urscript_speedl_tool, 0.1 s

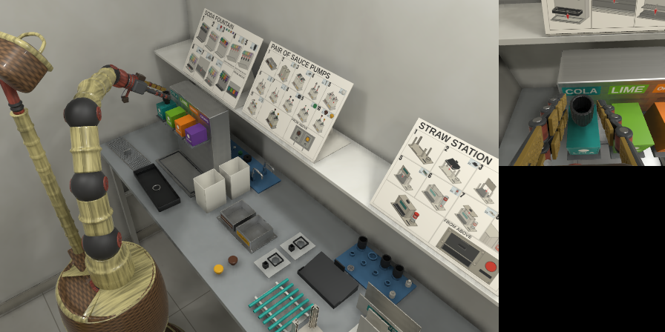R -406 1015 1683, 63 62 47, 61 -1 -79, 46. Base. Camera 1398, -1 65 76, 100 2 0

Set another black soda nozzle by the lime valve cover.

speedl(in_tool([0.027, -0.001, -0.016, 0.00, 0.00, 0.00]), a=5)
rq_move(166)
set_base([0.000, 0.000, 0.00])
